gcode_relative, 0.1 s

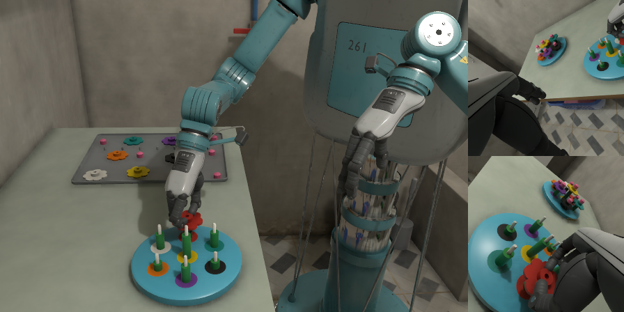R 536 -133 838, -1 0 -100, 93 37 -1, 8, tips 18 31 107, 18 62 108, 6 45 63. L 388 132 990, 0 0 -100, -100 0 0, 96, tips 15 12 123, 21 -106 124, 4 -106 125. Base. Camera 931 357 1290, -65 -61 -44, -69 72 2

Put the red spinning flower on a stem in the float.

T1 G91 G1 X-0.7 Y0.2 Z-2.9 A0.0 B0.0 C0.0 S0.0
